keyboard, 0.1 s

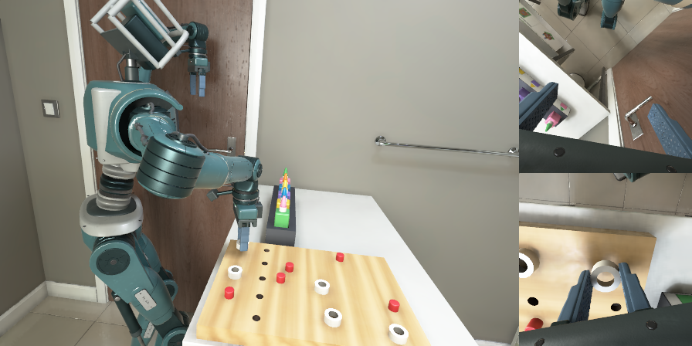R -17 415 699, 0 100 -1, -21 1 98, 33. L -233 51 1146, 0 100 0, -45 0 89, 110. Base. Camera 479, 2 29 96, 100 -7 0

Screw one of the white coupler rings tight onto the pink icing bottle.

R> d4 r19 w6 q1 x7
